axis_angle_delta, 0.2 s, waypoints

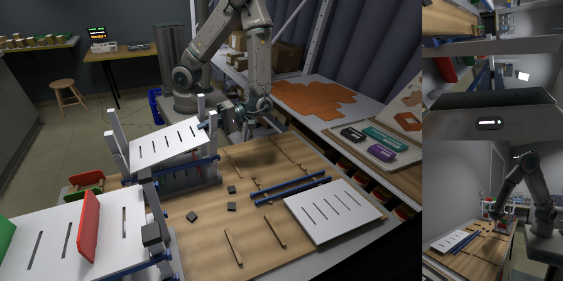R 385 -74 1041, -11 -97 -20, -2 -20 98, 8. Base. Camera 881 -273 1420, -70 33 -63, 44 90 -1

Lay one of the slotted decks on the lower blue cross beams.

position: -0.2 0.2 -1.0; rotation: -0.99 0.13 0.00 2.2; gripper: 0.0
